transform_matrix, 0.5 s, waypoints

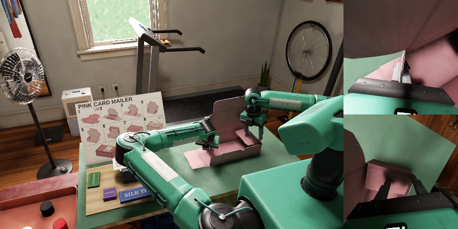R 568 -192 91, -15 -10 -98, -85 -50 18, 61. L 628 19 18, 39 -27 -88, -57 -82 0, 3. Base. Camera -248 456 844, 81 -23 -54, -28 -96 -2
right matrix: 0.512 -0.845 -0.155 0.568 -0.859 -0.502 -0.098 -0.192 0.005 0.183 -0.983 0.091; gripper: 0.061
left matrix: 0.723 -0.572 0.387 0.628 -0.505 -0.821 -0.268 0.019 0.471 -0.002 -0.882 0.018; gripper: 0.003
base: 0.000 0.000 0.000

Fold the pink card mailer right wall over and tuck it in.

right matrix: 0.967 -0.253 -0.034 0.587 -0.256 -0.956 -0.143 -0.201 0.004 0.147 -0.989 0.075; gripper: 0.056
left matrix: 0.715 -0.568 0.407 0.634 -0.518 -0.822 -0.237 0.021 0.469 -0.041 -0.882 -0.001; gripper: 0.000
